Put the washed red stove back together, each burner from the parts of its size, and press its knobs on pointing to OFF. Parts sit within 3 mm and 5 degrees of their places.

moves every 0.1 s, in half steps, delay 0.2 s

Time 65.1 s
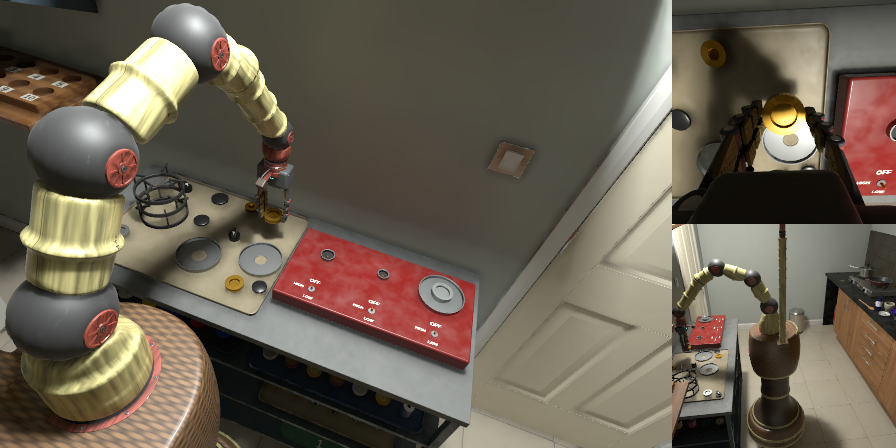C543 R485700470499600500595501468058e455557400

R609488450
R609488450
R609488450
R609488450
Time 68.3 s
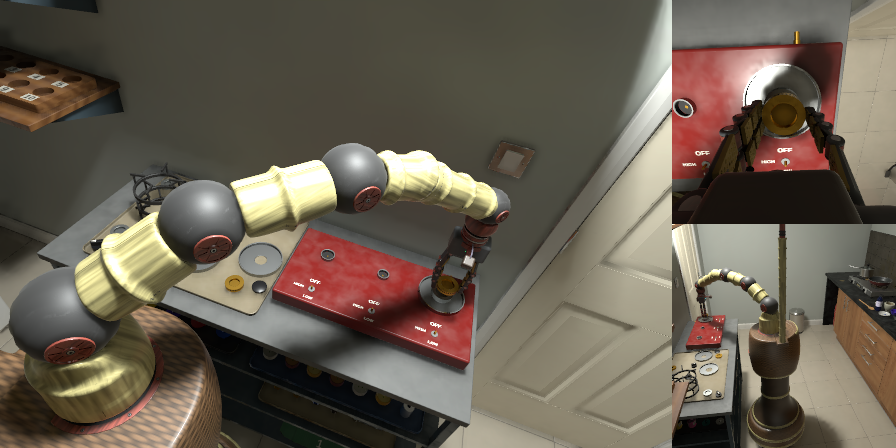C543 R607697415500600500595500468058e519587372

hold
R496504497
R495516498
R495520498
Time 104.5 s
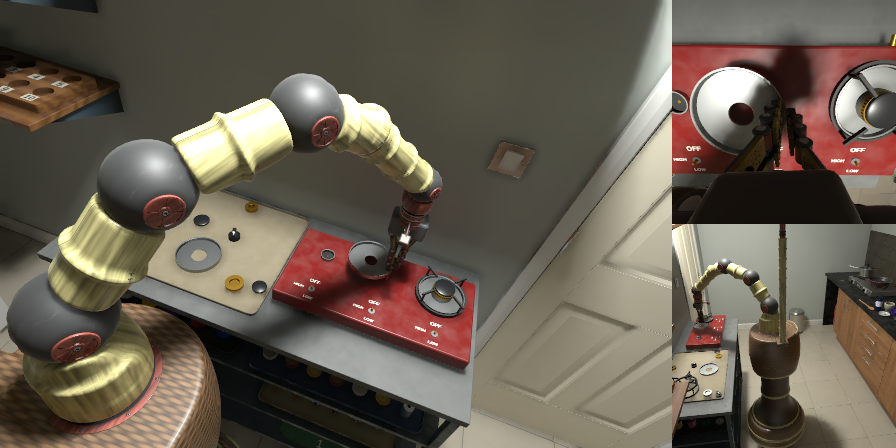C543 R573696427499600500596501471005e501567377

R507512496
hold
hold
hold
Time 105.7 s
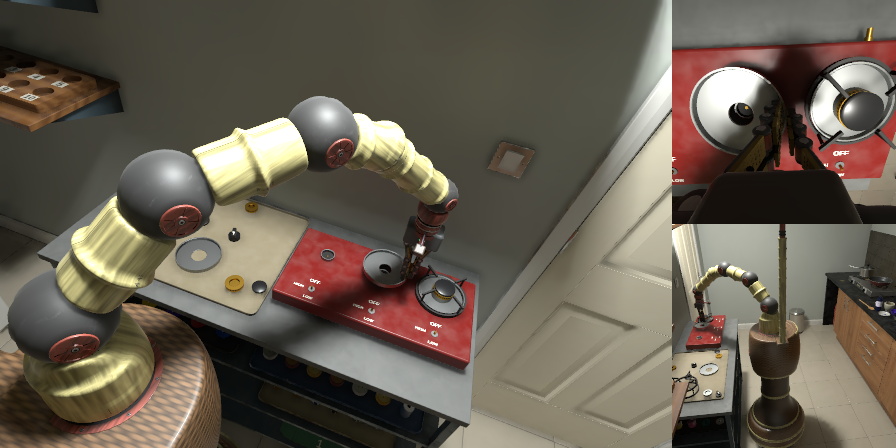C543 R581700424500600500595500468005e506573377

R495524498
R497518499
R497510499
R496508497
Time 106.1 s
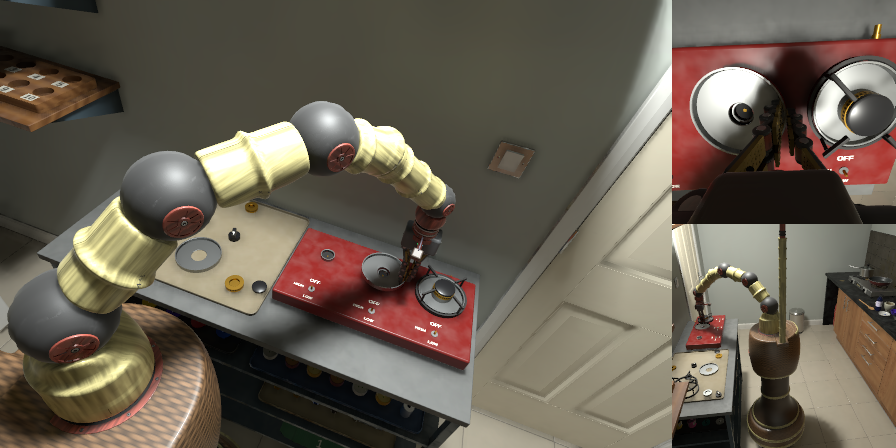C543 R581704424500600500595500468005e507575377

R496508497
R497508499
hold
R497498499
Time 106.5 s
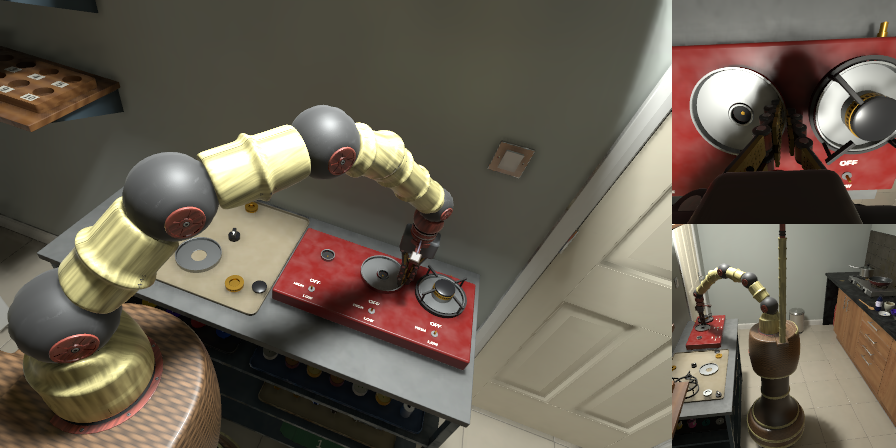C543 R581707424500600500595500468005e507577378

hold
hold
R496498497502500499515
hold
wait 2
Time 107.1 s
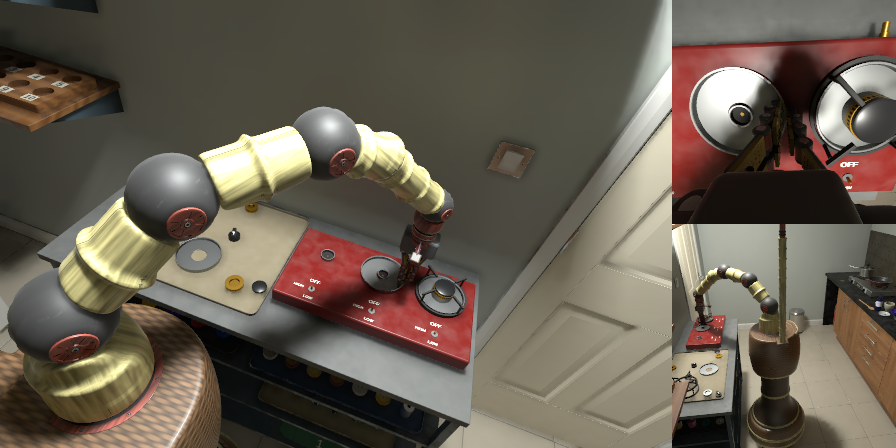C543 R581708424500600500595500468005e508577378

R497496499
hold
R496488500
R496470500
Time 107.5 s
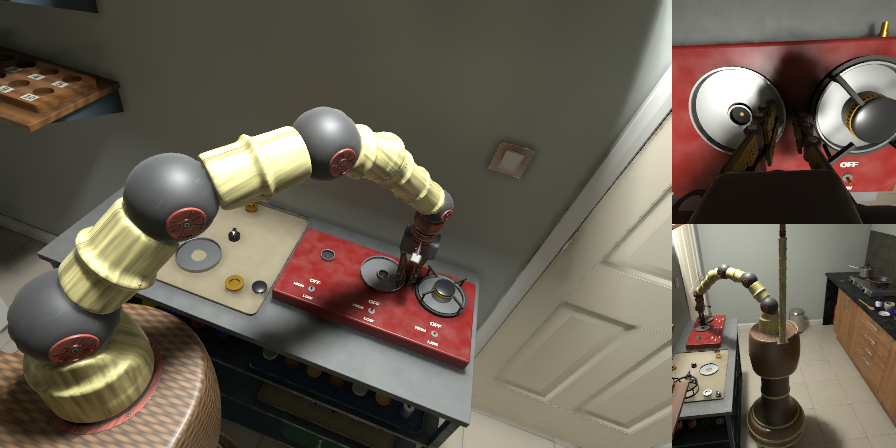C543 R581708424500600500595500468020e508577378

R479452508500502500538
R450444521
R421448535500504500500
R404460544500506500500
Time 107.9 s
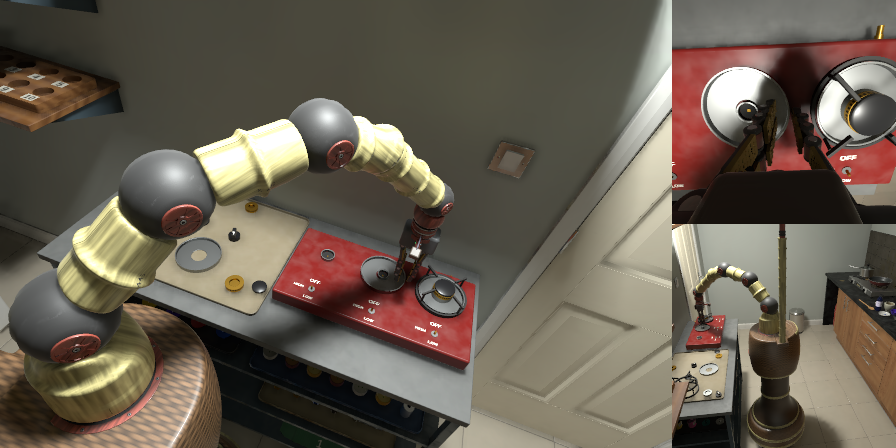C543 R578702426500600500595500468021e506574377

R397472550500510500500
R394478551498514501500
R394480551499518503500
R393482550501522502500
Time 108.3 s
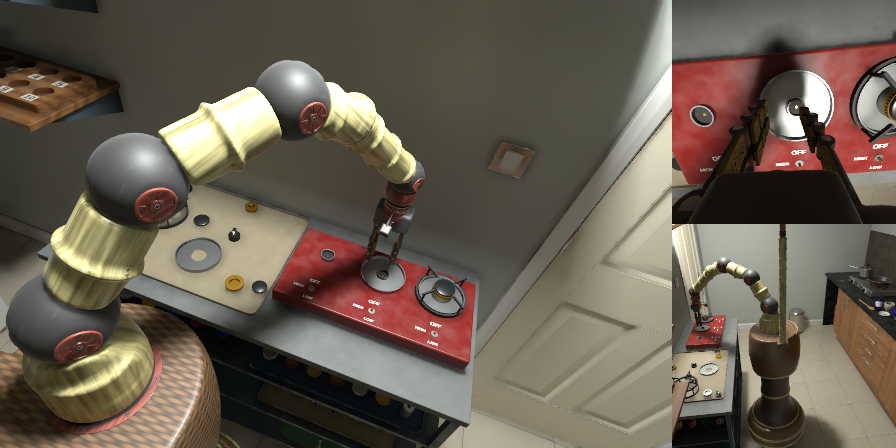C543 R559695435501600500593499463048e495563380

R393484550501526502500
R393484550501528502500
R393484550501528502500
R393484550501528502500
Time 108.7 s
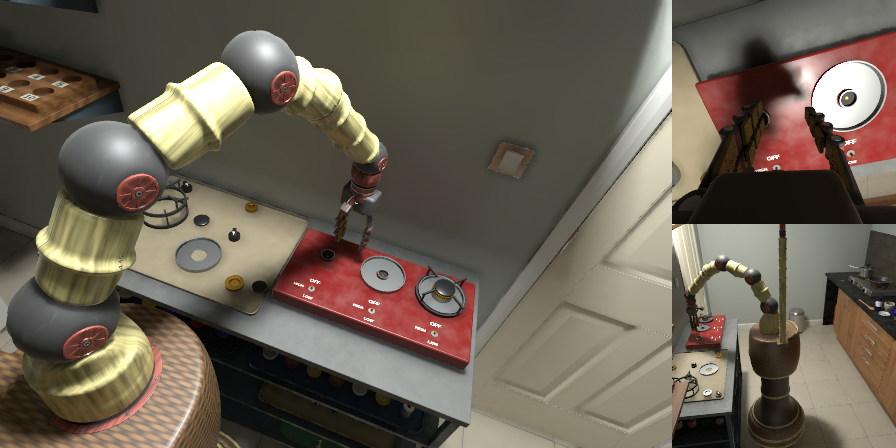C543 R538692445501600500585499448059e483557385

R393484550501528502500
R394484551501530502500
R393486550501530502500
R393486550501528502500
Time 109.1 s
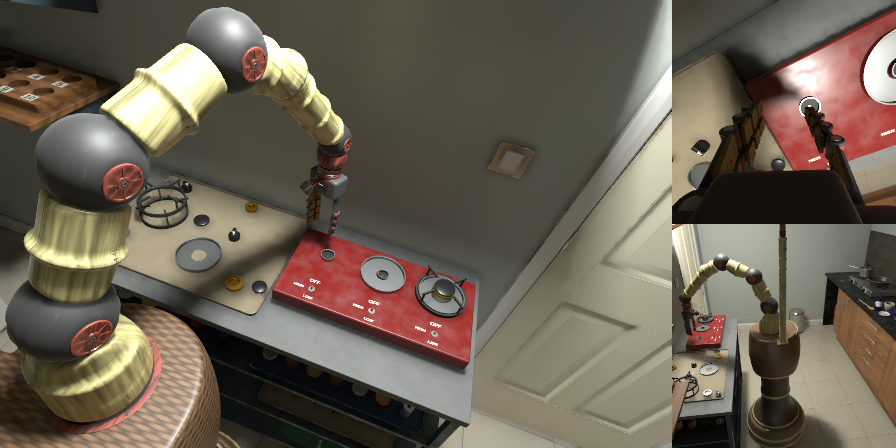C543 R516690456501600500573499432059e471553389

R393484550501528502500
R393484550501530502500
R394484551501530502500
R396484550501528502500
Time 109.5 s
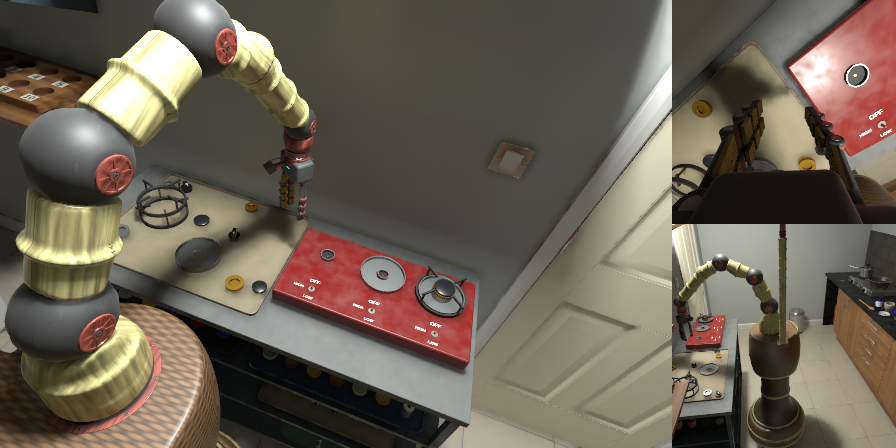C543 R495687466501600500558499418059e460550393

R395484549501528502500
R395486549501528502500
R395486549502528504500
R397484550502530504500
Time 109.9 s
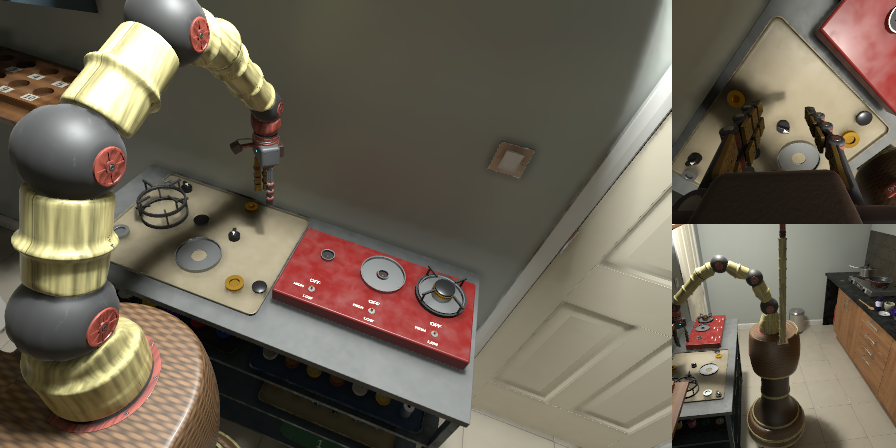C543 R473685477501600499539499408059e449550397

R397484550501530502500
R397484550501528502500
R396486548501528502500
R396484548503530501500
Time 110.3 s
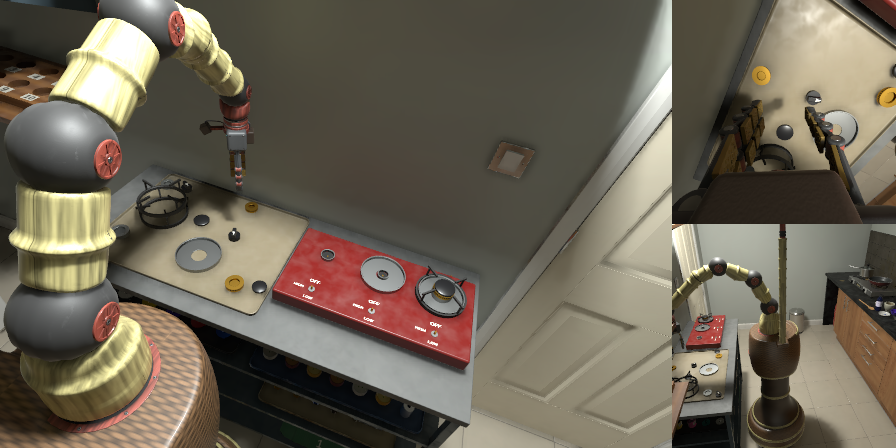C543 R451682488501600499520499402059e439551402

R396484548501530502500
R396482548501528502500
R397484550501528502500
R396488548501528502500
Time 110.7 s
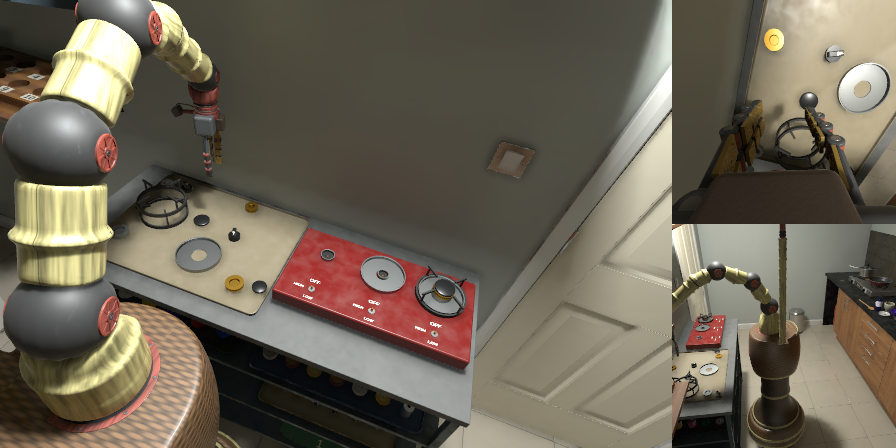C543 R430680498501600499499499400059e429554407

R397494550504526503500
R398504547503522501500
R402520545501520502500
R407542542501516502500
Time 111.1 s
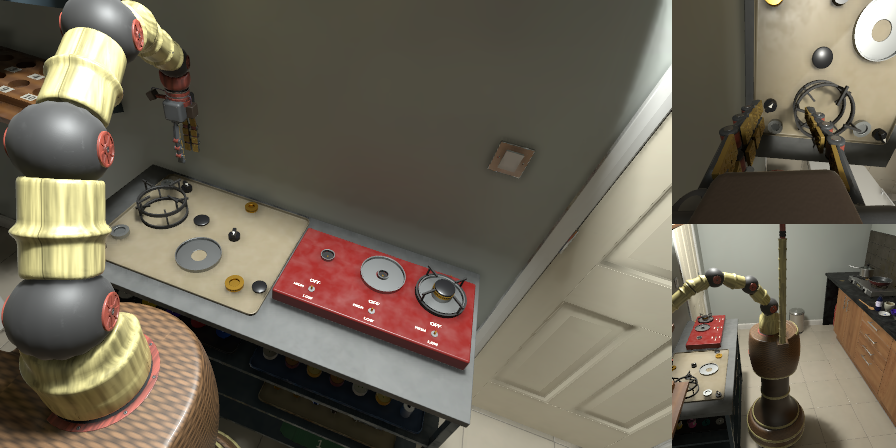C543 R408679509501600500480500402059e419561413

R424566536501512502500
R440586528503508501500
R462596517
R477596507
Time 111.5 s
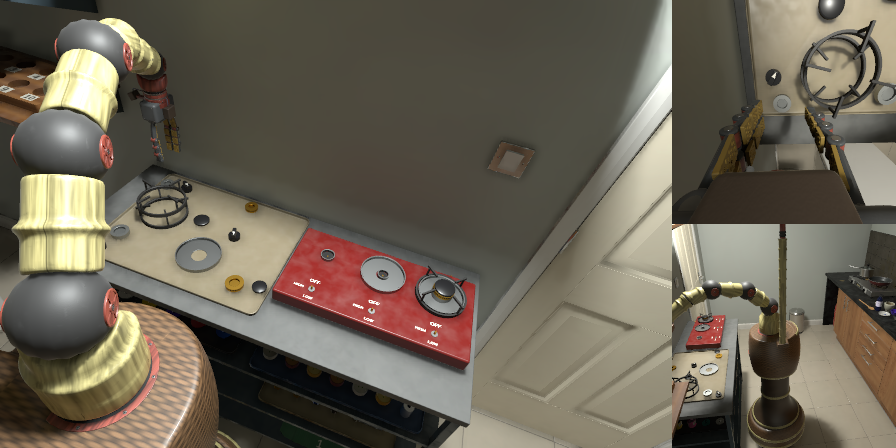C543 R390689517501600499469499405059e409574421

R492578502
R499556498
R502530499501500502500
R503512496
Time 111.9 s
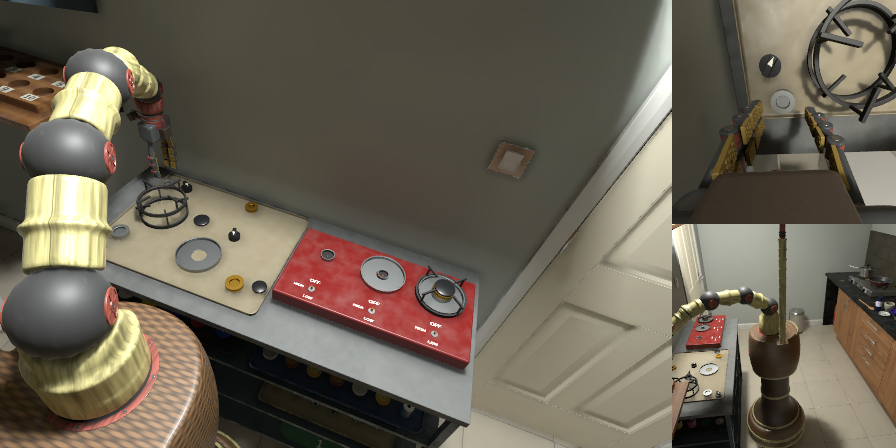C543 R385708520501600500468500405059e405588427

hold
hold
hold
hold
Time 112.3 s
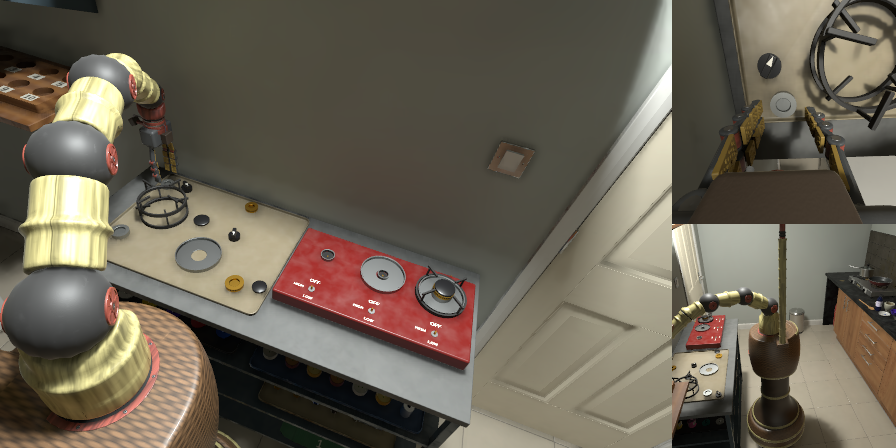C543 R385711520500600499468500405059e405591428

hold
R504496496
hold
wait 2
R503510496
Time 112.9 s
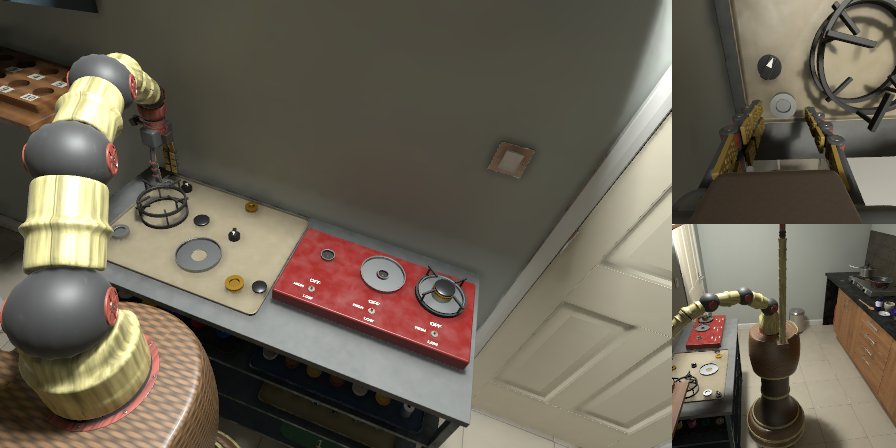C543 R386711519500600500468500405059e405591428

R503524496
R503538496
R502538499
R501532497
R501518497503500501474
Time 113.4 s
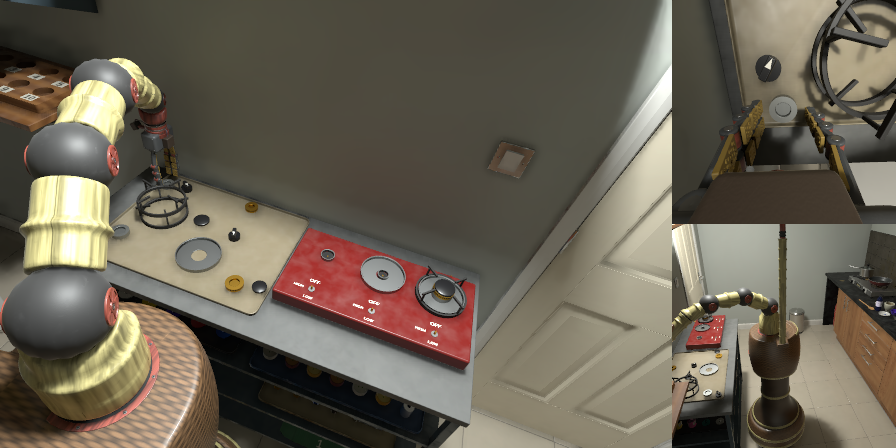C543 R386715519500600499468500405059e405594429

R502508495
R503500496
R501498497
hold
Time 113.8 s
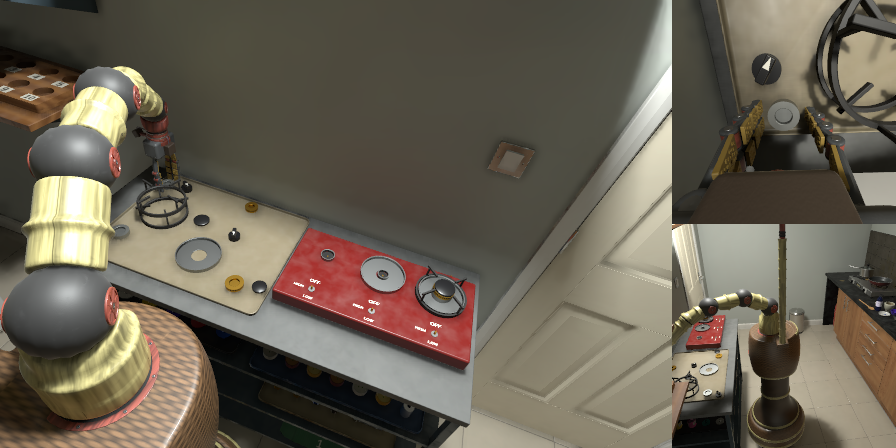C543 R386721519500600500468500405059e405598429

hold
hold
hold
hold
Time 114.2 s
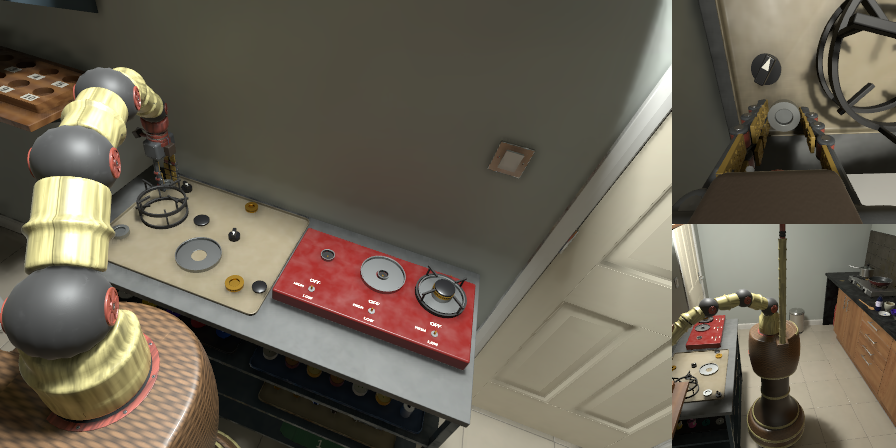C543 R386721520500600500468500405042e405598430

R503476496
R503456496
R506426495
R512410489
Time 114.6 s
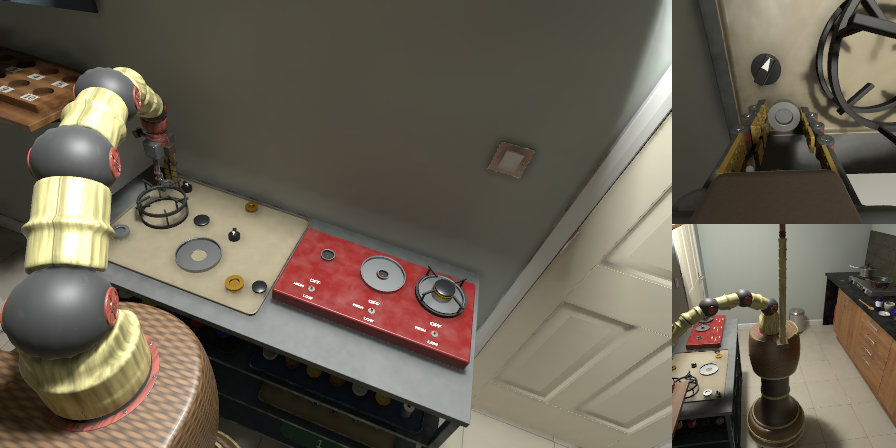C543 R386721519500600500468500405042e405597429

R528396484
R544398476498498501500
R566412467497492499500
R579428458497488499500
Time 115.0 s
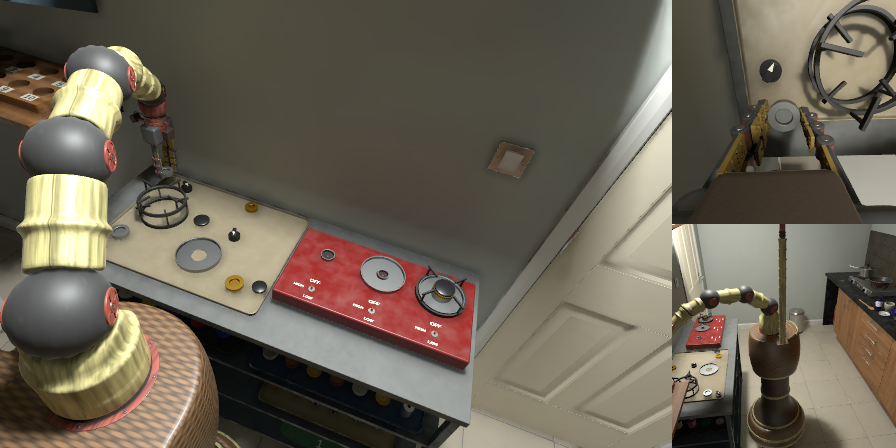C543 R388704518500600501468501405042e407584425

R592450451499484498500
R597466449500482500500
R603486446499476498500
R605494447499472498500
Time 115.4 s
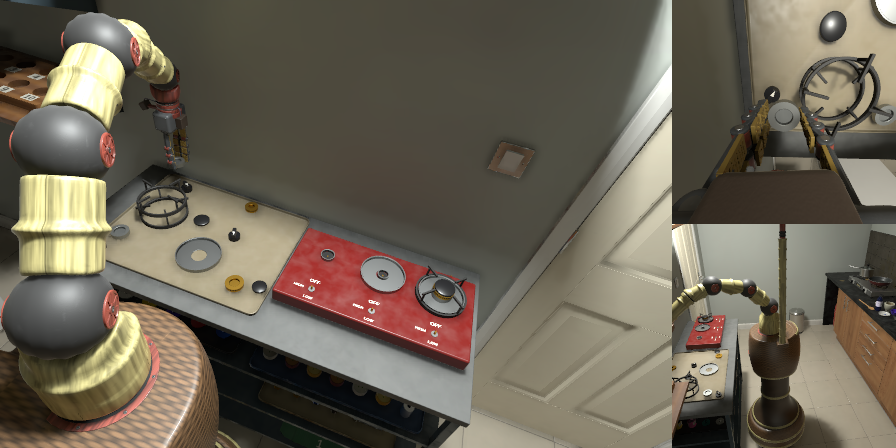C543 R403689511500600501475501403042e415568418

R604500445497470499500
R603500446499470498500
R603500446499470498500
R603500446499470498500
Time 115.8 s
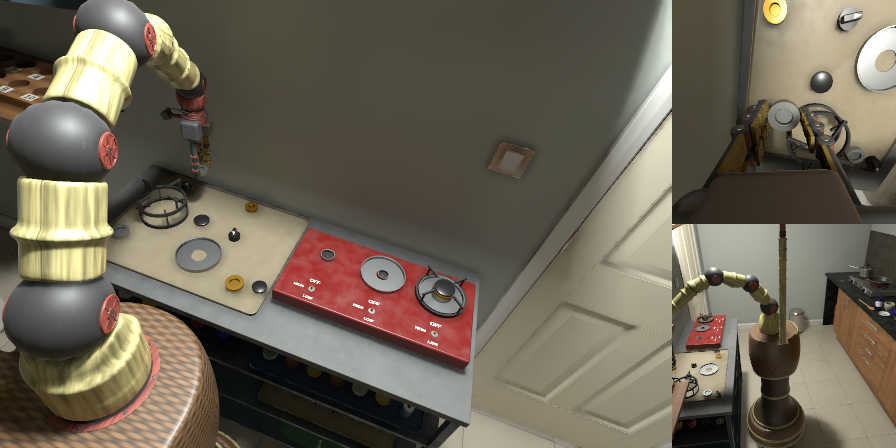C543 R424688500499600501494501400042e425560411

R603502446499468498500
R604502448499468498500
R603502446499470498500
R604500448499470498500
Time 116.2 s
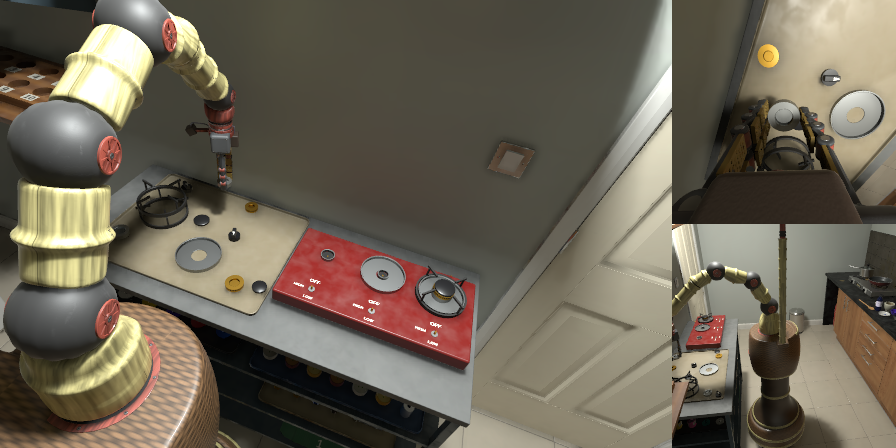C543 R445689490500600501516501401042e436555406

R603500446499470498500
R604500448499468498500
R603502446499468498500
R603502446499468498500
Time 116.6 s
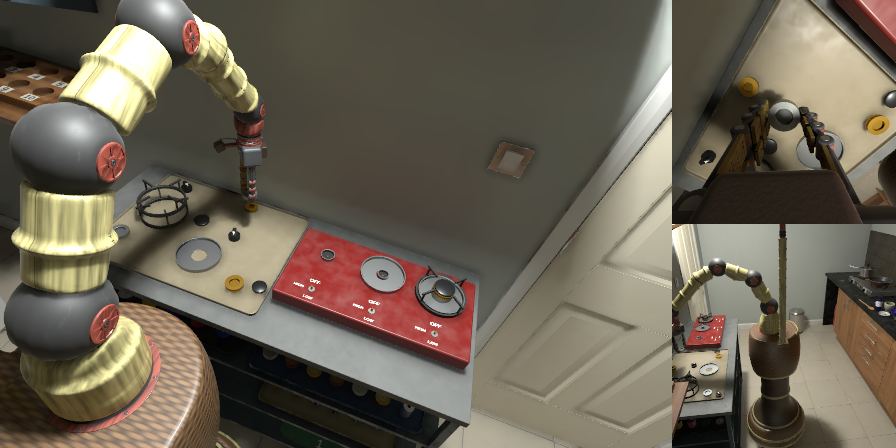C543 R466690480500600500537500407042e446553401

R603500446499470498500
R603500446499470498500
R603500446499470498500
R603502446501470497500
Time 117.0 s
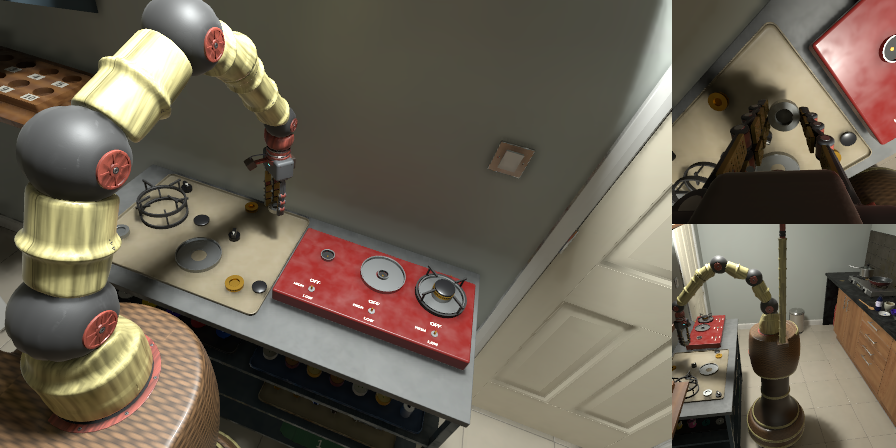C543 R487691469500600500557500418042e456552396

R603502446501468497500
R601500447499468498500
R602500449499470498500
R602500449499470498500
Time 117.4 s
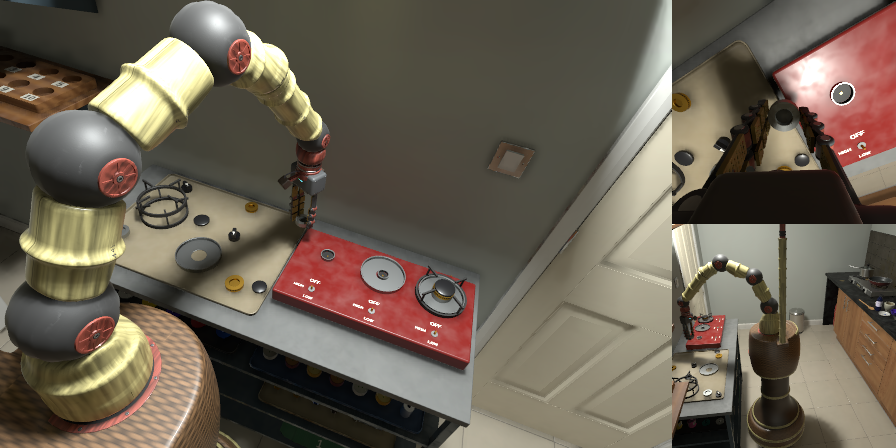C543 R508692458500600501573501432042e467552391

R601502447499470498500
R601500447499470498500
R598502446499474498500
R599502448501478497500
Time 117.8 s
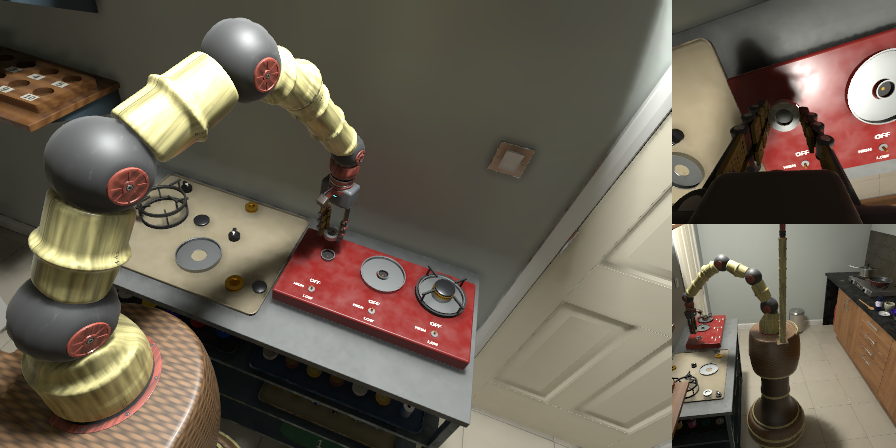C543 R529693448499600500586501449042e477555387

R597504449501484497500
R597506449499488498500
R587510451499492498500
R576514459499494498500
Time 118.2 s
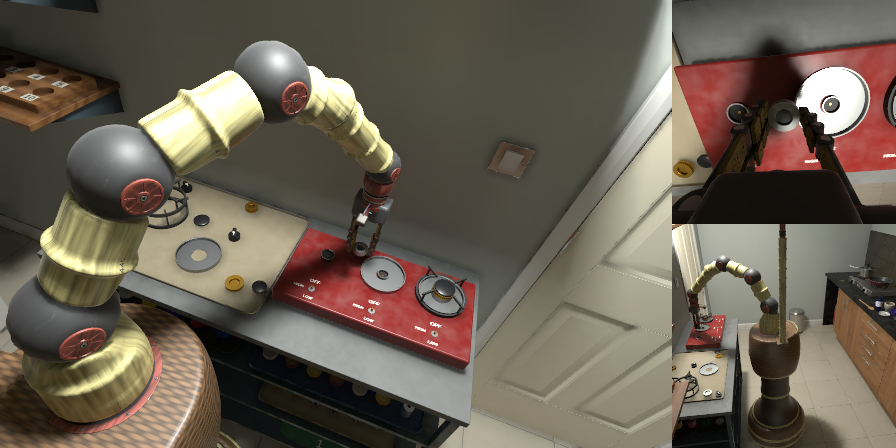C543 R550694438499600501593501464042e489559382

R549518473
R524520486
R504514494
hold
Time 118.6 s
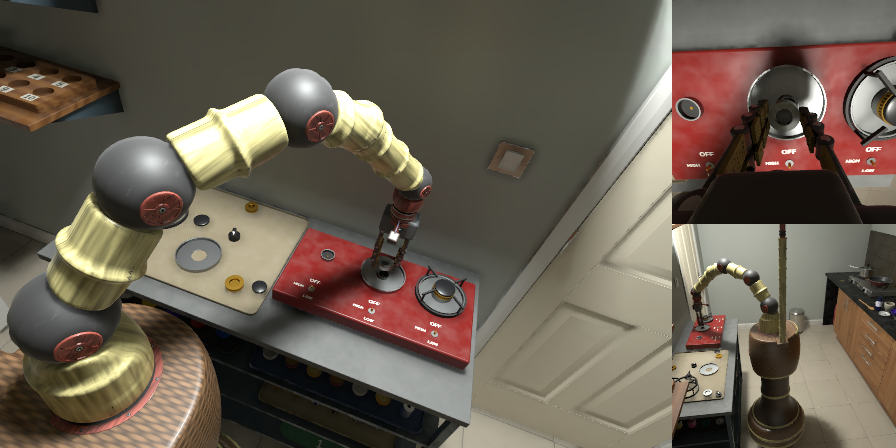C543 R566698430499600500595501468042e498566379

hold
hold
hold
hold
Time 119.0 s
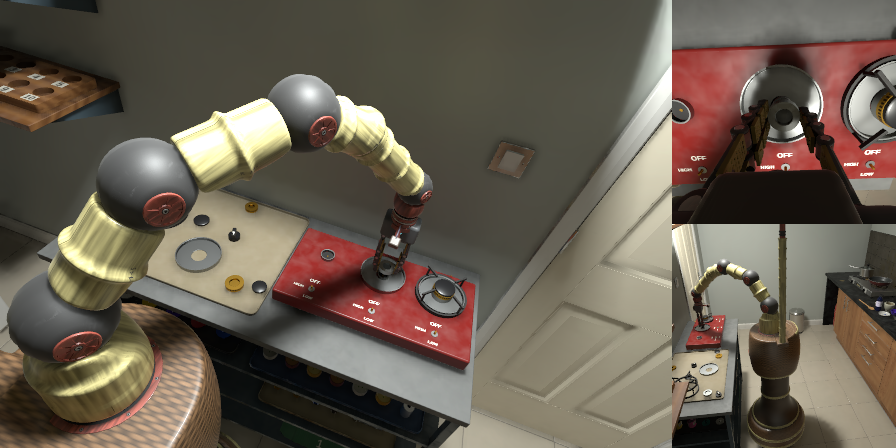C543 R567700429500600500595500468042e499567379

R496496500
R494496501
hold
hold
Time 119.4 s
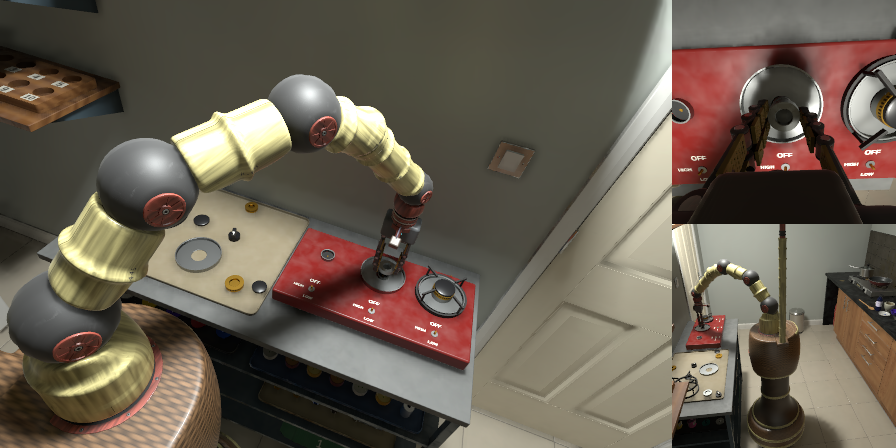C543 R567700429500600500595500468042e499567379

hold
R497508499
R497518499
R497522499
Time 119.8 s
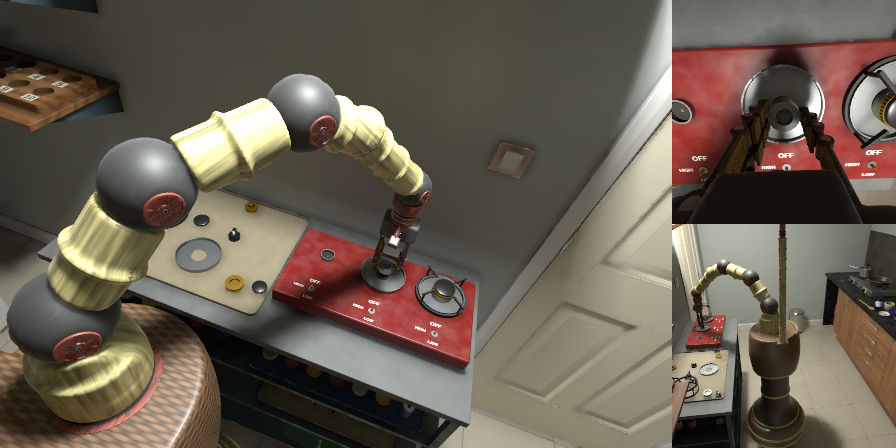C543 R566700429500600500595500468042e499567379

R497514499
R497510499
R497506499
R499502498
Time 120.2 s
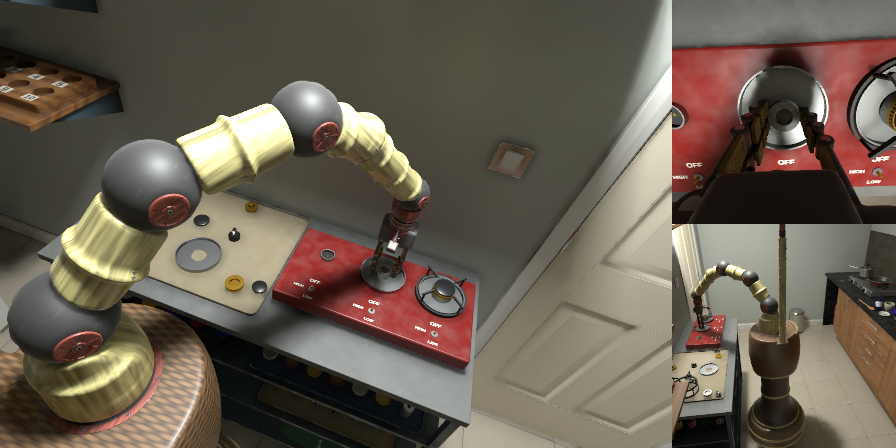C543 R566705430499600500595500468042e500570380

hold
hold
R497500499500500500513
hold
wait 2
